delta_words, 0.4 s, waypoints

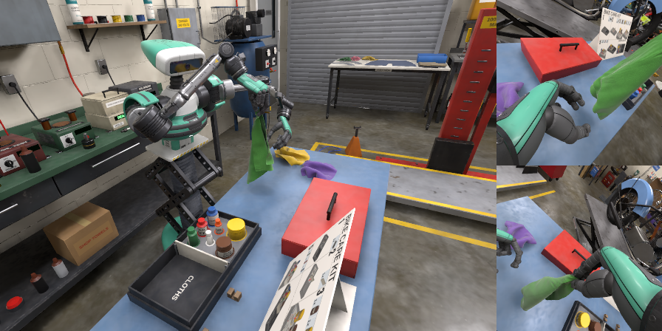R 23 292 899, 0 100 0, 94 0 -33, 0, tips 16 40 125, 24 49 125, 7 48 125, -10 43 56, -22 42 51. L 77 479 1040, -71 56 -43, -62 -21 76, 34, tips 15 -22 124, 24 -72 125, 7 -71 125, -10 -41 65, -21 -39 59. Base. Camera 663, -3 49 87, 100 5 0

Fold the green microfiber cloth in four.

R right 0t503530486i495485493m498487492r500500500l500500500 Lt500500500i500500500m500499500r500500499l501500500 B500500500
